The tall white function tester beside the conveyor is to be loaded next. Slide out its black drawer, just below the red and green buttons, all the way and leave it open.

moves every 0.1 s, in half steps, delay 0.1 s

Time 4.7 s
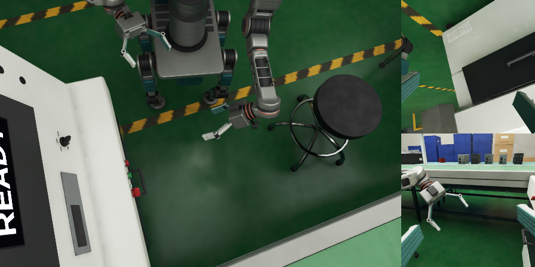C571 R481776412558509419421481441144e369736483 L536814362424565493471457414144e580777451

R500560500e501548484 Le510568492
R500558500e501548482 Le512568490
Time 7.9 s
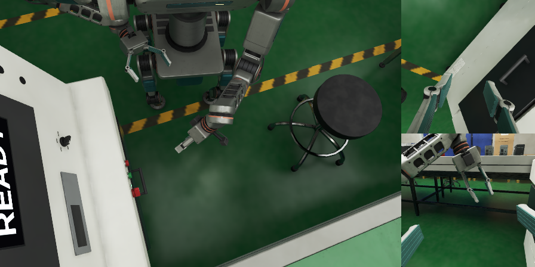C571 R481803412558509419421480442144e369758473 L508817339459590482436458436050e575797414

L399540418452528494500e518468445
L407542424452526502493e522476461
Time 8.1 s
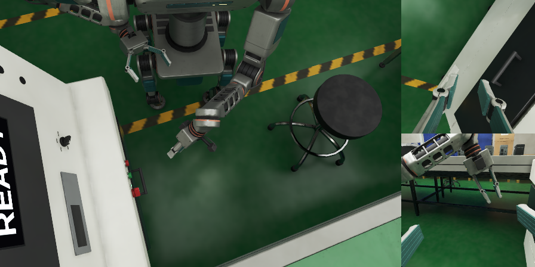C571 R481803412558509419421480442144e369758473 L500820332461589475429454446031e576794408

L416542435452524510500e523490481
L426538443451522516500e524500495
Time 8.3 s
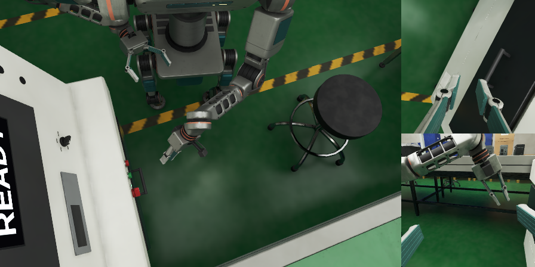C571 R481803412558509419421480442144e369758473 L493823327458585467427447457030e577792405

L442534456455518518500
L455528466461516519500
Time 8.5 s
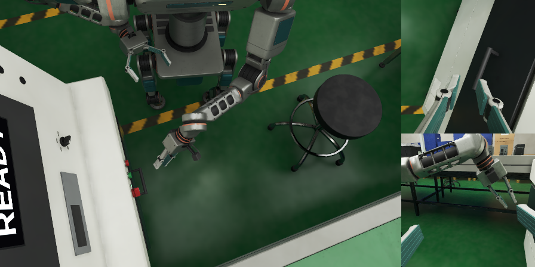C571 R481803412558509419421480442144e369758473 L488826323453578459427440468030e579792405

L469520479469512517500
L481514485477508513500
